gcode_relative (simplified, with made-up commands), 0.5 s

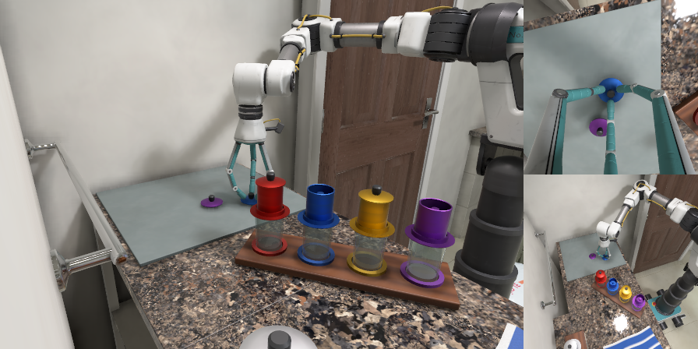R 482 -417 943, 0 0 -100, 66 75 0, 26, tips 0 -19 199, 17 10 199, -17 10 200. Base. Camera 942 273 1310, -55 -76 -35, -81 58 1

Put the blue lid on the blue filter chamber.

G91 G1 X-0.2 Y0.9 Z0.2 A0.0 B0.0 C0.0 S15.2
M100 (thumb) 0.0 6.0 0.1
M100 (index) -4.0 -1.9 0.0
M100 (middle) 5.6 -3.3 -0.1
